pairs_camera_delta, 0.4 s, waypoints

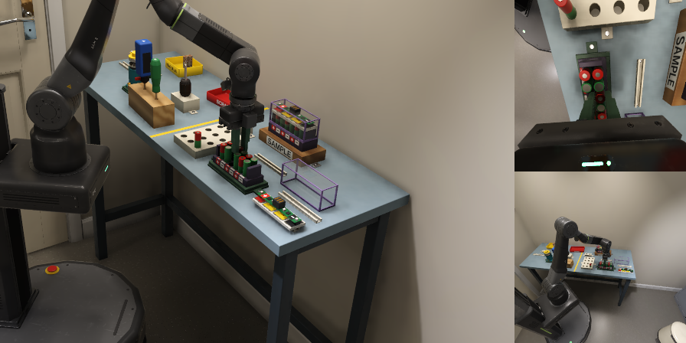R -46 -63 1652, -7 86 50, 80 -25 54, 17. Base. Camera 849, 7 -86 -50

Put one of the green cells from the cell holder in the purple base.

position x=+0 y=+2 z=+1 rotation rx=-0.1 ry=+0.3 rz=-0.1 grip=-6 | base forward=+0 left=+0 turn_left=+0.0
